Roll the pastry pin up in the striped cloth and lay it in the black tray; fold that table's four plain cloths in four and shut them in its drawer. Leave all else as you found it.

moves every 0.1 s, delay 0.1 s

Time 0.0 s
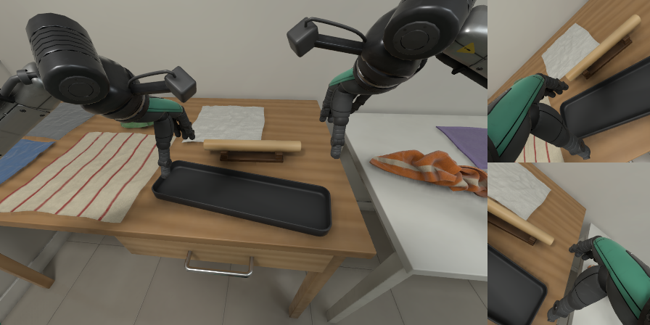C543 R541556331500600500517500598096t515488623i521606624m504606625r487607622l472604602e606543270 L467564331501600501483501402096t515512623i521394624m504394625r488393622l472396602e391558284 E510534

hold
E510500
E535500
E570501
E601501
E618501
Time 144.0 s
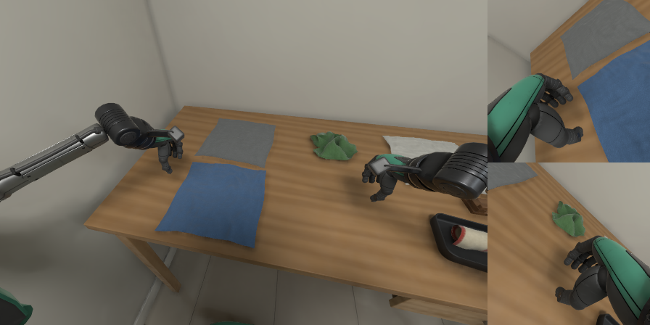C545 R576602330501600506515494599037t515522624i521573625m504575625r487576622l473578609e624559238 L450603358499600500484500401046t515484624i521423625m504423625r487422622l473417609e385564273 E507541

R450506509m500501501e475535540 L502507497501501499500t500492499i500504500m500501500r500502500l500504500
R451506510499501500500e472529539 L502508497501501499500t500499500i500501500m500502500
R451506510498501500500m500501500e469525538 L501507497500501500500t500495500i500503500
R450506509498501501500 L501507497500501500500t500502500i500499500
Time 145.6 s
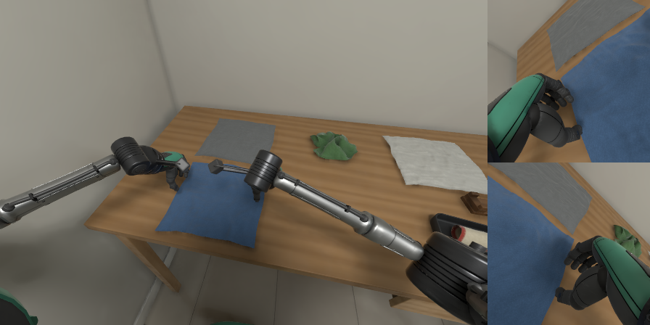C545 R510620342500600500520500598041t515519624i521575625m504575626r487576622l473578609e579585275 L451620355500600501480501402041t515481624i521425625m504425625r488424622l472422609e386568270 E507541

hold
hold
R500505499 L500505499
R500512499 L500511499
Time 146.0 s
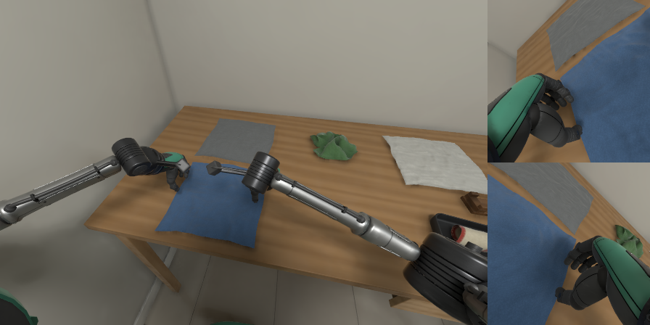C545 R510620342500600500520500598041t515519624i521575625m504575626r487576622l473578609e579586275 L451620355500600501480501402041t515481624i521425625m504425625r488424622l472422609e386568270 E507541

R501515499 L500514499
R501515500 L500513500
R501515500 L500513500
R500514499 L500512499
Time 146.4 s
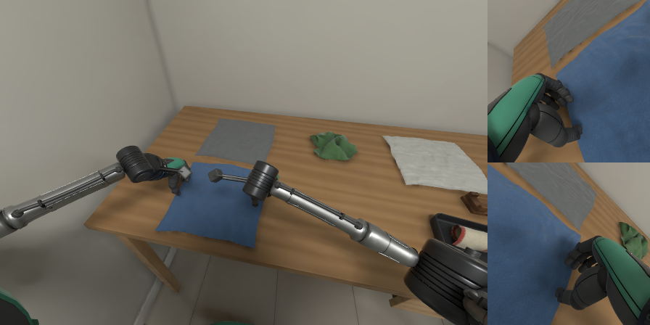C545 R510627342500600500520500598041t515519624i521575625m504575626r487576622l473578609e579588273 L451626355500600501480501402041t515481624i521425625m504425625r488424622l472422609e387570269 E507541

R500508499 L500508499
hold
hold
L500499500
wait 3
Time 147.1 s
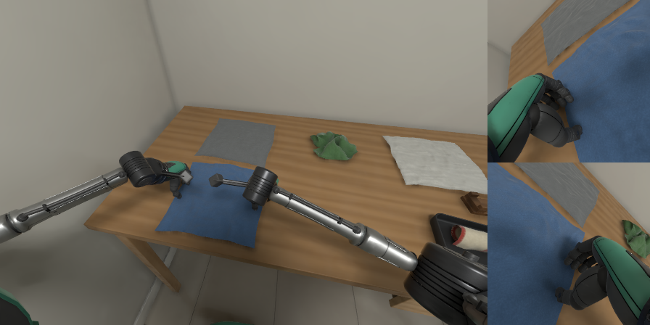C545 R510629342500600500520500598041t515519624i521575625m504575626r487576622l473578609e579588273 L451628355500600501480501402041t515481624i521425625m504425625r488424622l472422609e387571269 E507541

R500499500
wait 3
R500501500 L500501500
R500502500 L500502500
R500503500 L500503500
R500504500 L500503500
R500504500 L500504500
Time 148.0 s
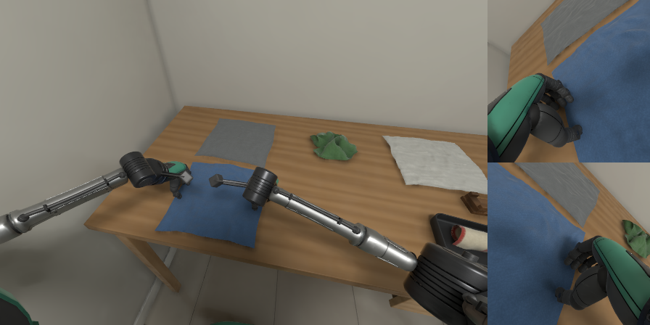C545 R510630342500600500520500598041t515519624i521575625m504575626r487576622l473578609e579588273 L451629355500600501480501402041t515481624i521425625m504425625r487424622l472422609e387571269 E507541

R500504500 L500504499
R500504499 L500505499
Li500499500
R500504500
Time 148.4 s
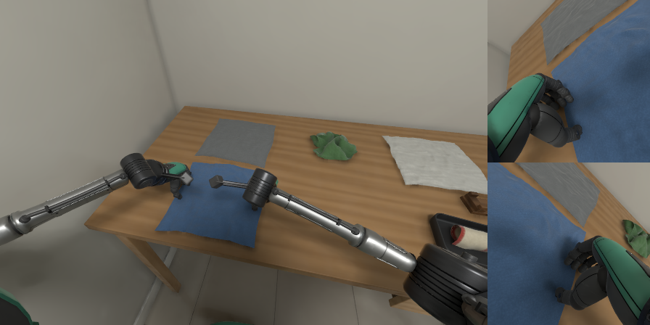C544 R510631342500600500520500598041t515519624i521575625m504575625r487576622l473578609e579589273 L451630355500600502480502402041t515481624i521425625m504425625r488424622l472422609e387572270 E507541

Rt500499501
R500505500t500498501 L500504499t500501501
hold
Li500499501
hold
Rm501500500 Lt501502500
hold
Rt501497500 Lt501502500i500499500
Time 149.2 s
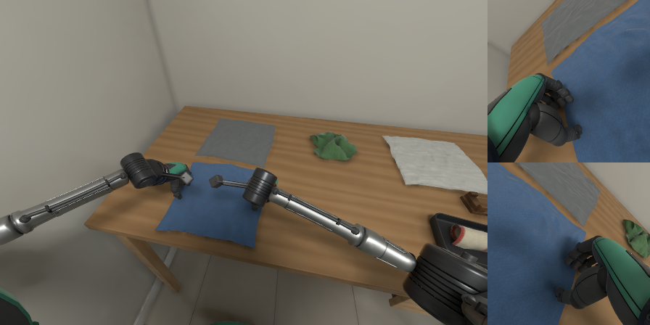C544 R510630342500600500520500598041t515519624i521575625m505575625r487576622l473578609e579589273 L451630355500600502480502402041t515481624i521425626m504425625r487424622l472422609e387572270 E507541

R500504500 Lt501502500
hold
R500504500499500500500m500500501 Lt501502500
hold
Rm499501501 Lt501502500
Rt500498501
Lt501502501
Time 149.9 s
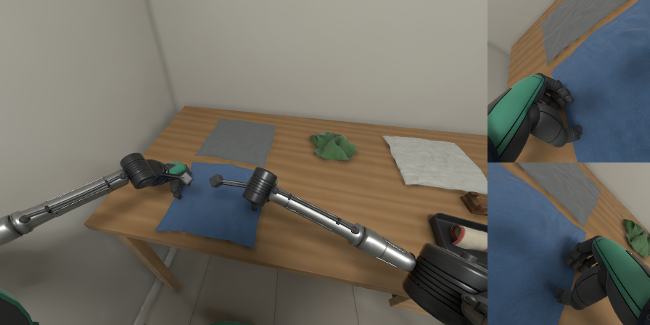C544 R510630342499600499520501598042t515518625i521575625m504575625r487576622l473578609e579589273 L451630355500600502480502402041t515481624i521425625m504425625r488424622l472422609e387572269 E507541

Li500498500
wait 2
Rt500503500i500498500m500498501r500497500l500498500 Lt501498500i500502500m500502500r500503500l500504500
Rt500506499i500496500m500495500r500495500l500496500 Lt500495500i500505500m500505500r500506500l500506500
Ri500496500r500495500l500496500 Ll500506500
Rt500506500i500496500m500495500r500495500l500496500 Lt500495500i500505500m500505500r500506500l500505500
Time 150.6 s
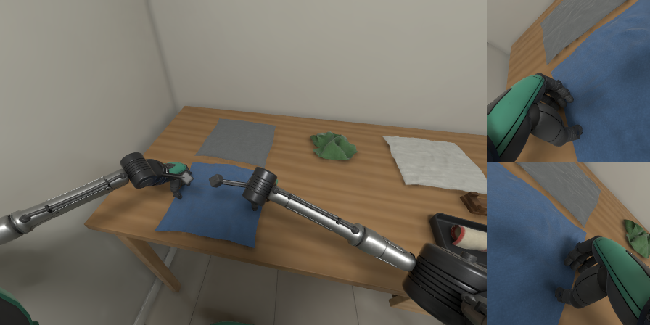C544 R510630342499600499520501598036t515521624i521572625m504572625r487572622l473575609e578589273 L451630355500600501480501402038t515480625i521427625m504428625r488428622l472427609e387572270 E507541

R501504500499500500500i500496500m500495500r500495500l500495500 Lt500494500i500505500m500505500r500506500l500505500
Rt500504500i500496500r500495500 Lt500493499i500505500m500505500r500506500l500505500
R501505501t500505500i500496500m500495500r500495500l500495500 Li500505500m500505500r500506500l500505500
R501505501t500506499i500496500m500495500r500495500l500495500 L500504501t501493499i500505500m500505500r500506500l500505500
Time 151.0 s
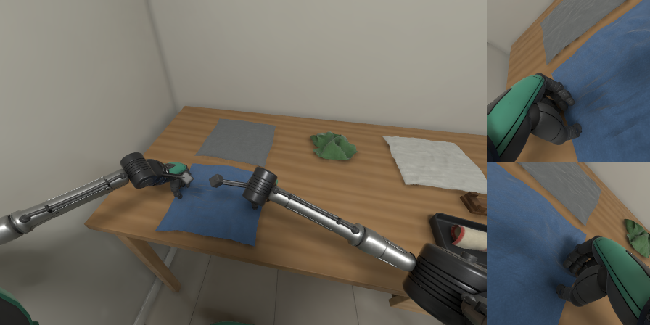C544 R510630342499600499520501598028t515525625i521568625m504566625r488566622l473569609e579589273 L451630355500600501480501402028t514476625i521433625m504434625r488435622l472433609e387572270 E507541

Rt500506500i500496500r500495500l500495500 Li500505500m500505500r500506500l500505500
R501504500t500506500i500496500m500495500r500495500l500495500 Lt500496500i500505500m500505500r500506500l500505500
Ri500496500m500496500r500495500l500495500 L499505499t500496500i500506500m500505500r500506500l500505500
Rt500506500i500496500m500495500r500495500l500495500 Lt500495500i500506500m500505500r500506500l500505500
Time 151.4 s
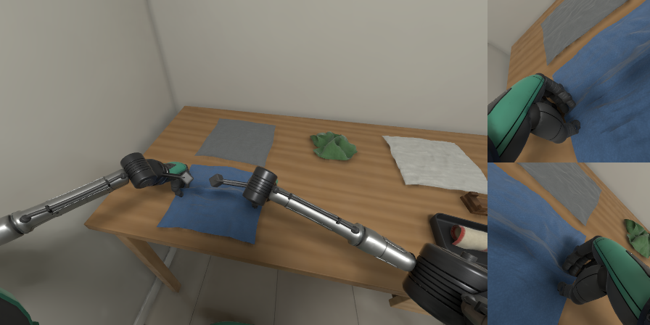C544 R510630342499600499520501598017t515530625i521563625m504561625r488560622l472563609e579589273 L451630355500600502480502402018t515472624i521438626m504439625r487443622l472439609e387572270 E507541

Rt500507499i500496500m500495500r500495500l500494500 Lt500495500i500506500m500505500r500506499l501505500
R501505501t500507499i500496500m500495500r500494500l500494500 Lt500494500i500506500m500505500r500506499l501505500
Rt500507499i500496500m500495500r500494500l500494500 Lt500493500i500506500m500505500r500505500l500505500
Ri500496500m500495500r500494500l500494500 L500504500499500500500t500493500i500506500m500505500l500505500
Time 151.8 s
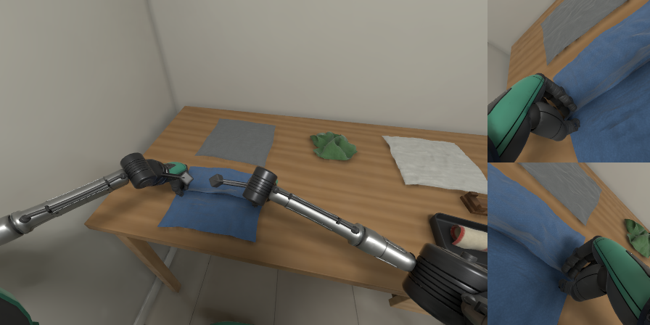C544 R510630342499600499520501598007t515534625i521557625m504555625r487553622l472556609e578589273 L451630355500600502480502402008t515469625i521445626m504446626r487451621l473446609e387572270 E507541

Rt500506500i500496500m500495500r500495500l500494500 Lt500492500i500507499m500505500l500505500
Rt500501500i500495500m500499500 Lt500491499m500506499
R501505500i500494500 Li500503499m500503499
R501505500i500493499m500501499 Lt501480493i499509496m500505497
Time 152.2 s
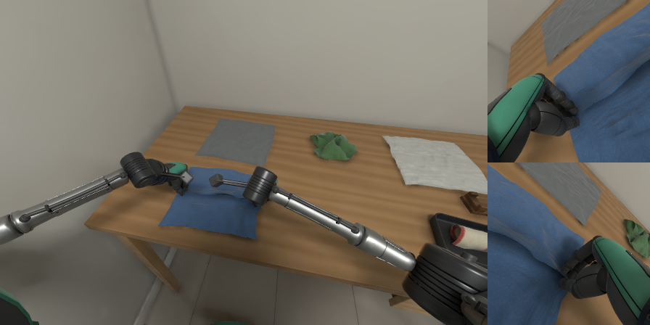C544 R510630342499600499520501598004t515535625i521554626m504553626r487547622l472549610e578589273 L451629355500600501480501402002t515467626i521451625m504450626r487453622l472451609e387572270 E507541

Rt500504499m500499500 Lt503467486i498516493m501509495
Rt502517494i499492496m501495498 Lt505459479i497520490m501511494
Rt503530488i498486494m501492497
Rt505538481i498481490m501490495 Lt504464482
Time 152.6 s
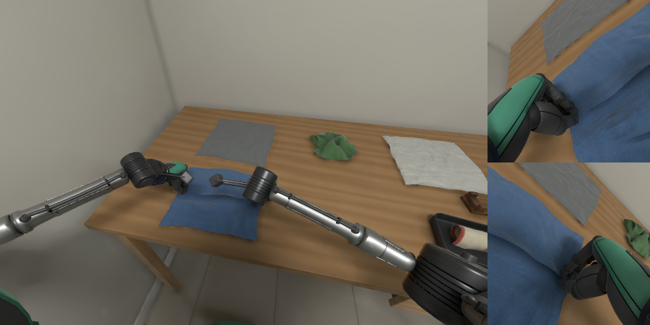C544 R510630342499600499520501598001t515536625i521552626m504553625r487547622l472549610e578589273 L452629355500600501480501402000t515459624i521451625m504452625r487453622l472451609e387572270 E507541

hold
R501505499
Lt506467482i497520490m501510495
hold
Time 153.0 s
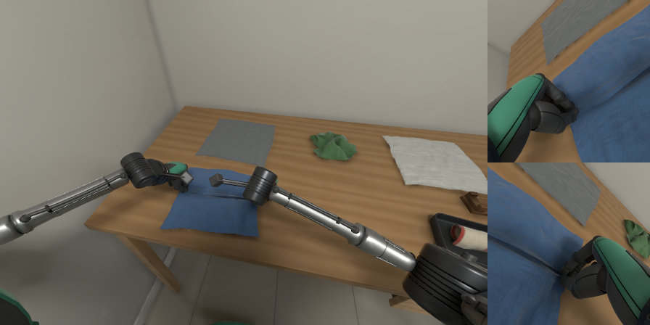C544 R510630342499600499520501598000t515540624i521553626m505554626r487547622l472549610e578589273 L452629355500600501480501402000t514457624i522452625m504452625r487453622l472451609e387572270 E507541

Lt506467482
hold
R501502499 L498501500
R501497499 L498497500
R501492500t505533483m500489494 L498492501
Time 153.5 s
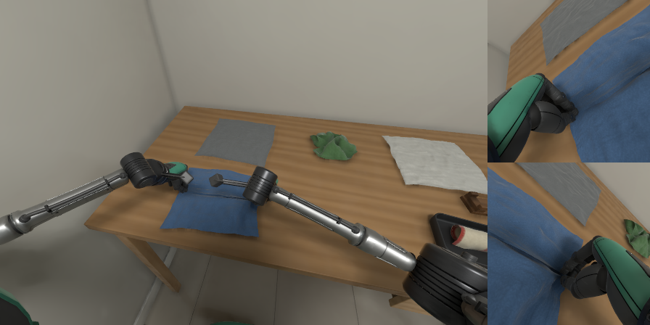C545 R510630342499600499520502598000t515541623i521553626m505552625r487547622l472549610e579588273 L452629355500600501480501402000t512454623i521453624m502452625r487453622l472451609e387571269 E507541

R501488501 L498490500
R500486500 L499488500
R500486500 L500487500
R500490500 L500490500
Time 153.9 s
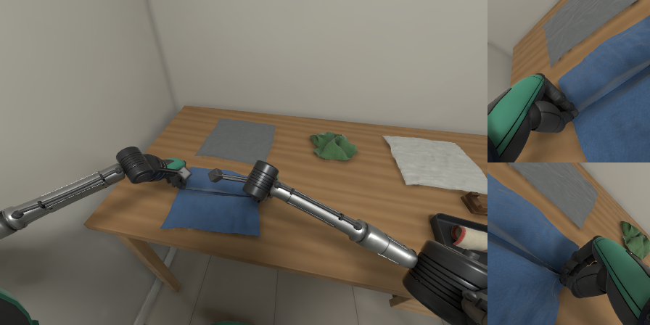C545 R510624342499600499520501598000t515542623i521554626m503551625r487547622l472549610e579587274 L451624355500600501480501402000t512453622i521455624m502452625r487453622l472451609e386570269 E507541

hold
R500499500
Lt508473485m503510495
hold
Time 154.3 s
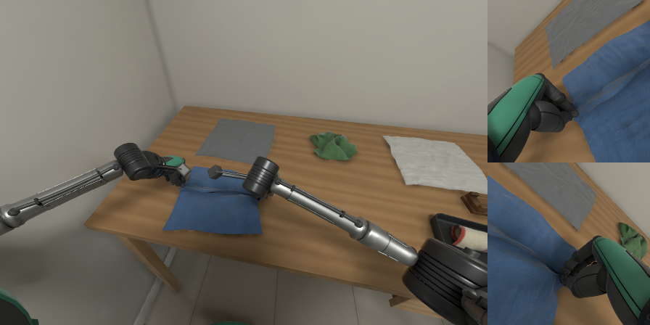C545 R510623342499600499520502598000t515542623i521554626m503551625r487547622l472549610e579587274 L451623355500600501480501402000t512451622i521455624m502452625r487453622l472451609e386569269 E507541

hold
Lt503507503i500494502m502498500r500496500l500496500
L501500499
hold
Lt505490496i499506497m501504497
